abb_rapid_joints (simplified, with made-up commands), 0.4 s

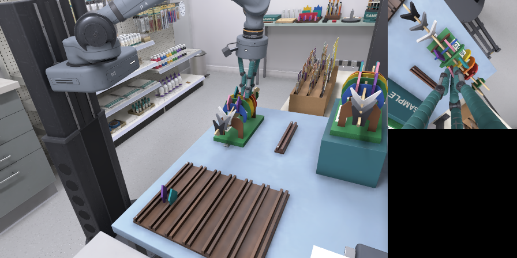R joints 35 -65 58 67 -15 70 -69, 571 150 958, -9 2 -100, -97 23 10, 11. Torso joints 853. Base. Camera 696 -759 1342, -31 81 -49, 95 30 -9
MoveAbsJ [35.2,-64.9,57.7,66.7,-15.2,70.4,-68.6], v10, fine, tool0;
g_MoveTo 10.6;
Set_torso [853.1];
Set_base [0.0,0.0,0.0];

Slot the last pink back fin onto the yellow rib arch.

MoveAbsJ [39.5,-72.1,55.3,71.1,-16.8,64.0,-61.6], v80, fine, tool0;
g_MoveTo 20.8;
Set_base [0.0,0.1,0.0];
